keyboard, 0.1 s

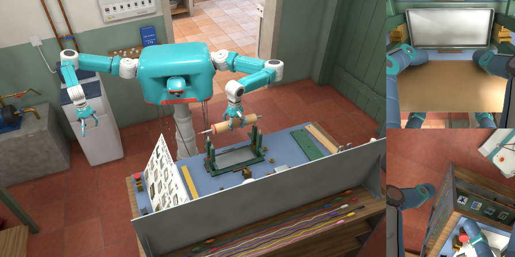R -648 1010 1187, 0 100 1, 100 0 -6, 46, tips 0 -29 123, 96 0 109, 0 30 123, -96 0 109. L 128 1000 1108, 0 100 -1, -46 -1 -89, 63, tips 0 38 122, 38 0 122, 0 -39 122, -39 0 122. Base. Camera 1292, -6 67 74, 100 8 0

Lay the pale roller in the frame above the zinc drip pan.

R> s1 L> f6 x15 B 3 0 -0.1
